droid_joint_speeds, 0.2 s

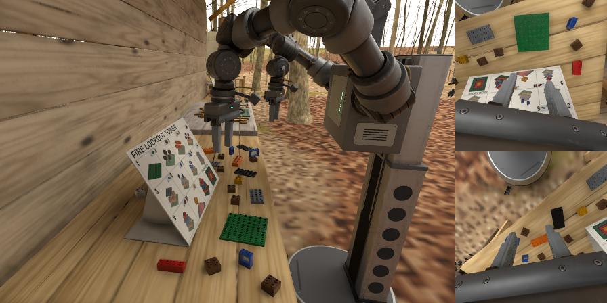R joints 124 16 -98 133 -68 25 -131, 357 -97 1008, 0 0 -100, 33 95 0, 50. L joints 135 41 -131 107 -72 28 128, 496 356 1019, 0 0 -100, 34 94 0, 49. Torso joints 662. Base. Camera 371 997 1237, 16 -93 -34, -98 -18 1

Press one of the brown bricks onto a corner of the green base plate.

[-0.40, 0.22, -0.41, -0.07, -0.06, -0.56, 0.21, 0.55, -0.23, -0.09, 0.05, 0.22, 0.23, -0.22, -0.30, 0.55, -0.003, 0.000, 0.000, 0.00]
